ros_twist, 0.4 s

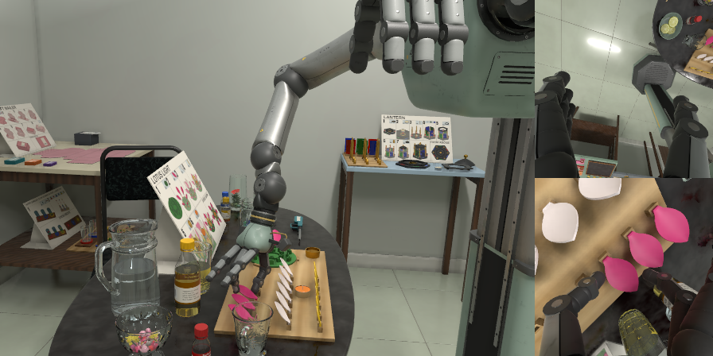R 441 -151 52, 24 26 -94, 70 62 35, 48, tips 0 -34 145, 23 102 129, 0 32 147, -23 102 129. L 376 414 550, 0 0 -100, 0 -100 0, 126, tips 0 76 145, 23 -74 147, 0 -74 147, -23 -74 147. Base. Camera 537 823 530, -14 -97 -22, -99 13 3

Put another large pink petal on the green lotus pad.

right_twist: {linear: {x: 0.000, y: -0.002, z: -0.008}, angular: {x: 0.00, y: 0.00, z: 0.00}}
right_gripper: {position: 0.040}
right_thumb: {thumb_x: 0.000, thumb_y: 0.015, thumb_z: 0.000}
right_index: {index_x: 0.000, index_y: 0.000, index_z: 0.000}
right_middle: {middle_x: 0.000, middle_y: -0.013, middle_z: 0.000}
right_ring: {ring_x: 0.000, ring_y: 0.000, ring_z: 0.000}
left_twist: {linear: {x: 0.000, y: 0.000, z: 0.000}, angular: {x: 0.00, y: 0.00, z: 0.00}}
left_gripper: {position: 0.126}
left_thumb: {thumb_x: 0.000, thumb_y: 0.000, thumb_z: 0.000}
left_index: {index_x: 0.000, index_y: 0.000, index_z: 0.000}
left_middle: {middle_x: 0.000, middle_y: 0.000, middle_z: 0.000}
left_ring: {ring_x: 0.000, ring_y: 0.000, ring_z: 0.000}
cmd_vel: {linear: {x: 0.000, y: 0.000}, angular: {z: 0.000}}
